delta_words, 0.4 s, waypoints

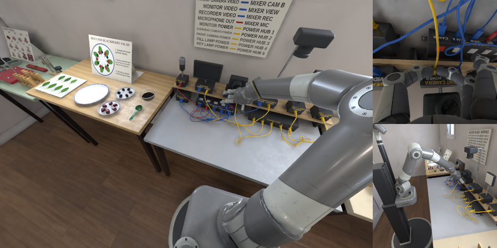R 334 576 646, 7 80 60, -97 -9 23, 4, tips 0 -15 157, 30 94 177, 0 12 162, -30 95 176. Base. Head 16 52. Camera 701, 0 79 62, 100 0 0

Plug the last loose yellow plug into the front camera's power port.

R right 1 away 5 tipaway 0 close 4t500513491i500500500m500481488r500500500 B500500500 E500500
